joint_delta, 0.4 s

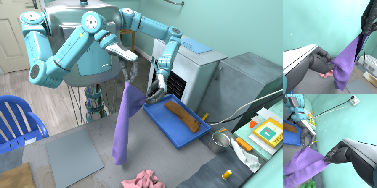R joints 70 7 -41 102 36 -98 10, 517 -2 467, 30 -7 -95, 70 70 17, 0, tips 16 43 125, 23 50 126, 6 49 126. L joints 72 54 -85 106 60 -16 79, 521 95 335, 2 -82 -57, -99 4 -10, 0, tips 14 -45 122, 23 -55 124, 4 -55 125. Torso joints 438. Base. Camera 945 -253 814, -62 46 -64, 53 84 9

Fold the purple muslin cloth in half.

R500500500500500500501501t502528488i496482491m498490494 L407475565483427541566501t502496498i498504498m500502498
